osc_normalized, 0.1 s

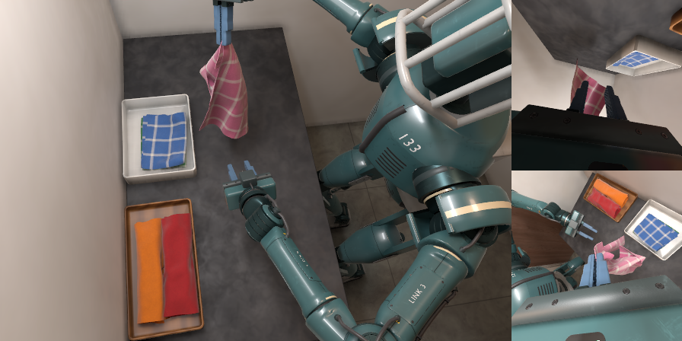R 450 -199 445, 7 57 -82, 75 -57 -33, 3. L 437 -25 194, 12 -85 -51, 99 13 1, 31. Camera 511 372 1063, -12 -40 -91, -99 15 6

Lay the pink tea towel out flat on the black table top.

[0.000, 0.009, 0.000, -0.006, -0.044, 0.074, 1.00, 0.000, -0.008, 0.008, -0.012, -0.003, -0.014, 0.44]
